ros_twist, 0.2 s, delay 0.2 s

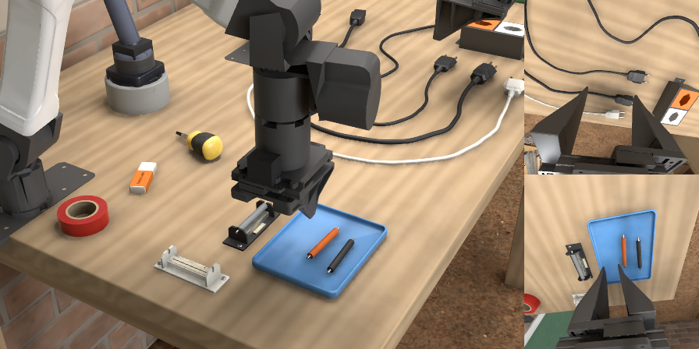R 412 -190 57, 0 -1 -100, 100 3 0, 22. L 398 296 104, -11 1 -99, -2 100 1, 75. Camera 757 -799 558, -46 70 -55, 85 53 -2

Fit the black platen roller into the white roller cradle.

right_twist: {linear: {x: 0.070, y: 0.003, z: -0.048}, angular: {x: 0.00, y: 0.00, z: 0.04}}
right_gripper: {position: 0.022}
left_twist: {linear: {x: 0.000, y: 0.000, z: 0.000}, angular: {x: 0.00, y: 0.00, z: 0.00}}
left_gripper: {position: 0.075}
